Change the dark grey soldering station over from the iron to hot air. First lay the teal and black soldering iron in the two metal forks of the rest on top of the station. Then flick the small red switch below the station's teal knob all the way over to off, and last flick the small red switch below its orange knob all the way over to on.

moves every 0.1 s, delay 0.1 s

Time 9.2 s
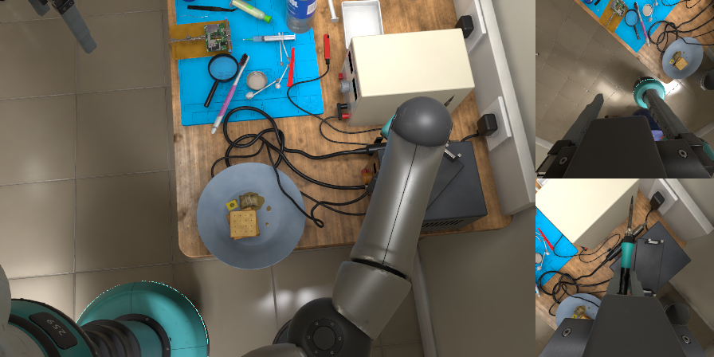C574 R556696314519596520573500432015e516641241 L430653343500600499577499436080e371617324

R517504483
R519504481502500498500
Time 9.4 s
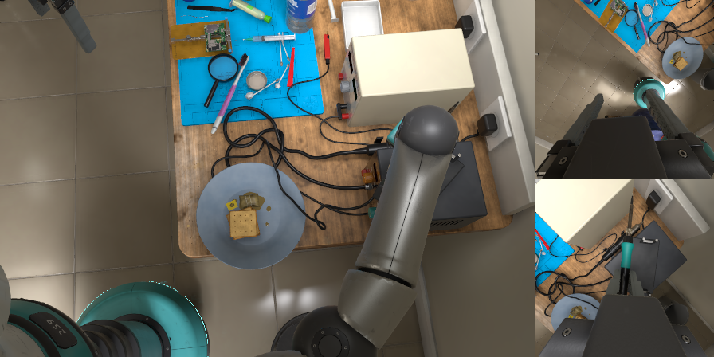C574 R559697311520596521573500432015e517641238 L430653343500600499577499436080e371617324

R517505484
R514506487501500499500
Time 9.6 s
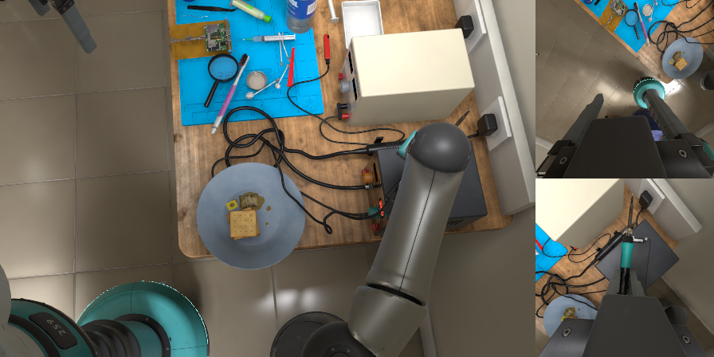C574 R563698307521595522573500432015e519641234 L430653343500600499577499436080e371617324

R509508491
R505510495
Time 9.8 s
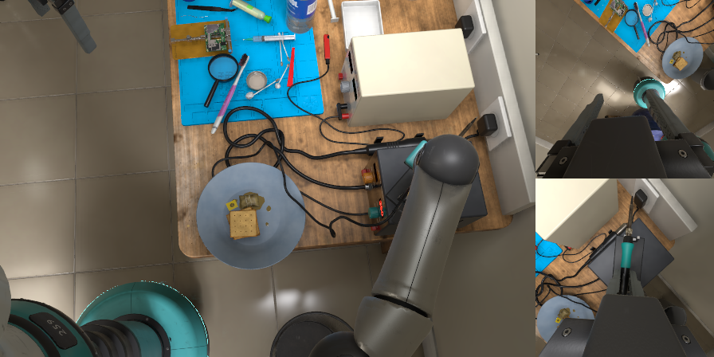C574 R566699304521595523573500432015e520642232 L430653343500600499577499436080e371617324

R501511498500500499500
R500512500
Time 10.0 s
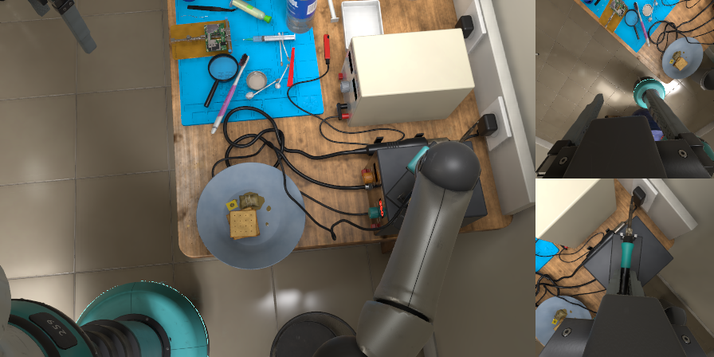C574 R567701304521595523573500432015e521643231 L430652343500600499577499436080e371617324

R500512500
R500510500
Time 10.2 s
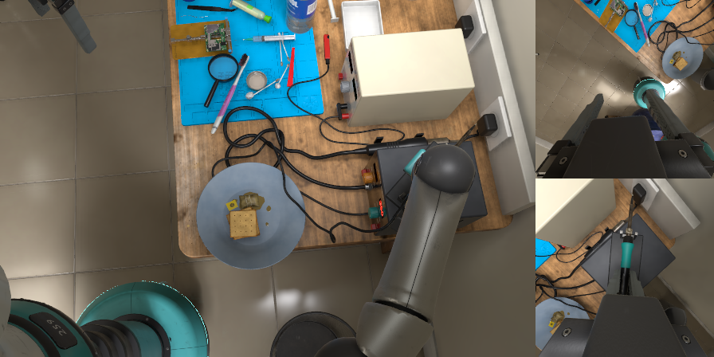C574 R567704304522595523573499432015e521644230 L430652343500600499577499436080e371617324

R500506500
R500502500500500500521
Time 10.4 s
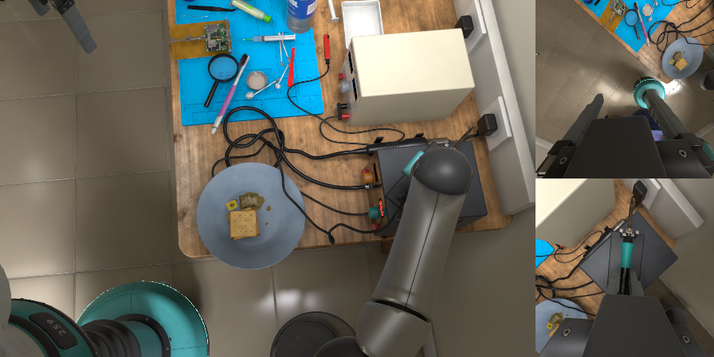C574 R567706304522595523573500432015e521645230 L430653343500600499577499436080e371617324

R500500500
hold
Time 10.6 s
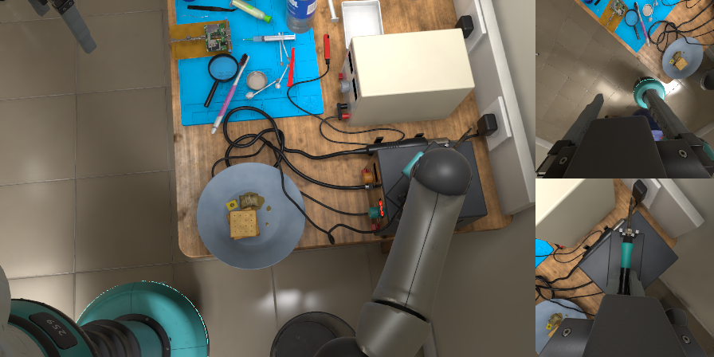C574 R567706304522595523573500432021e521646230 L430652343500600499577499436080e371617324

hold
hold
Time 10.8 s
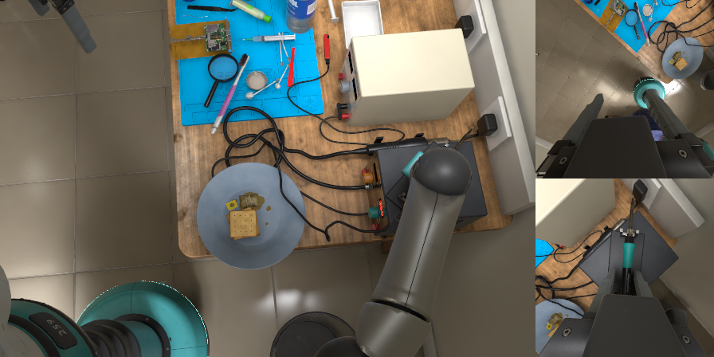C574 R567706304522595523573500432036e521646230 L430653343500600499577499436080e371617324

hold
hold
